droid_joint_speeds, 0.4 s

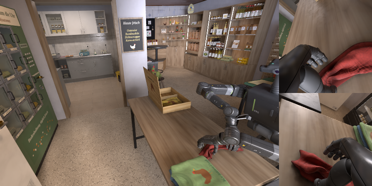R joints 107 22 -100 114 69 -51 42, 430 68 830, 0 0 -100, 51 86 0, 62, tips 15 8 124, 21 85 125, 4 85 125, -12 86 122, -28 88 109. L joints 88 26 -72 75 92 -66 -28, 602 44 830, 0 0 -100, -31 95 0, 62, tips 15 -8 125, 21 -85 125, 4 -85 125, -13 -86 122, -28 -88 110. Torso joints 171. Base. Camera 1169 528 1543, -23 -88 -42, -96 28 -6

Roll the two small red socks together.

[0.05, 0.01, 0.04, 0.00, 0.08, -0.03, -0.03, 0.35, 0.000, 0.000, 0.000, 0.000, 0.000, 0.000, 0.000, 0.000, 0.000, 0.000, 0.000, 0.000, 0.000, 0.000, 0.000, 0.05, 0.00, 0.02, 0.00, 0.02, -0.05, 0.02, 0.35, 0.000, 0.000, 0.000, 0.000, 0.000, 0.000, 0.000, 0.000, 0.000, 0.000, 0.000, 0.000, 0.000, 0.000, 0.000, 0.000, 0.000, 0.000, 0.000]
